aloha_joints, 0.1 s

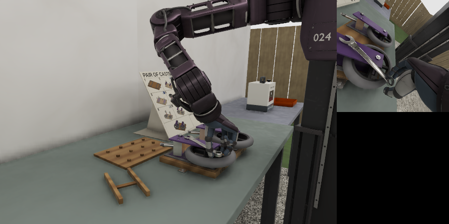R joints 78 50 -121 113 104 -70 -117, 272 -187 81, 0 -1 -100, -99 15 0, 30, tips 13 18 104, 20 61 105, 5 61 105, -8 34 55, -18 32 50. Torso joints 777. Base. Camera 738 164 307, -63 -75 -21, -76 64 1
[1.368, 0.870, -2.111, 1.966, 1.810, -1.221, -2.038, 0.38, 0.013, 0.018, 0.104, 0.020, 0.061, 0.105, 0.005, 0.061, 0.105, -0.008, 0.034, 0.055, -0.018, 0.032, 0.050, 0.777, 0.000, 0.000, 0.000]

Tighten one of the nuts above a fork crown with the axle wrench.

[1.365, 0.870, -2.111, 1.964, 1.807, -1.218, -2.039, 0.38, 0.013, 0.018, 0.104, 0.020, 0.062, 0.105, 0.005, 0.061, 0.105, -0.008, 0.034, 0.055, -0.018, 0.033, 0.049, 0.777, 0.000, 0.000, 0.000]
